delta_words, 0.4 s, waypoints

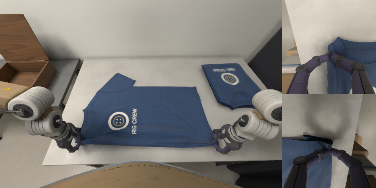R 341 571 128, 0 100 0, 1 0 -100, 1, tips 0 -9 144, 0 8 143. L -286 572 134, 0 100 0, -1 0 100, 1, tips 0 11 144, 0 -7 143. Base. Head 0 54. Camera 604, 0 81 58, 100 0 0

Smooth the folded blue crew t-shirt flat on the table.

R down 6 near 6 tipaway 0 close 1t500526484i500465476 L down 6 near 7 tipaway 0 close 1t500474484i500534477 B500500500
